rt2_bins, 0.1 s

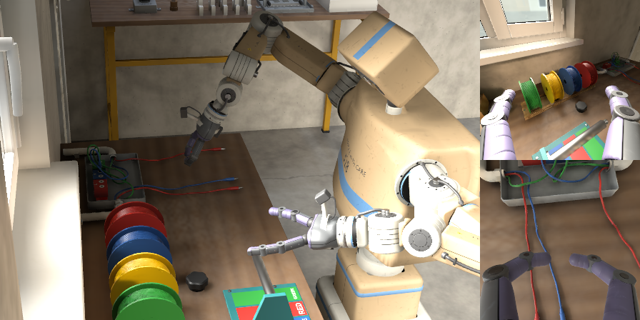R 477 -302 74, 48 -7 -88, -15 -99 0, 23, tips 0 -20 130, 0 20 131. L 409 309 249, 85 -48 -22, -49 -87 -1, 126, tips 0 75 146, 0 -74 147. Base. Camera 743 1488 1090, -20 -85 -49, -98 21 4

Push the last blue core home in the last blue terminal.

0 108 129 125 129 146 134 209 128 128 128 128 128 128 128 128 128 128 128 128 0 128 128 128 128 128 128 128 128 128
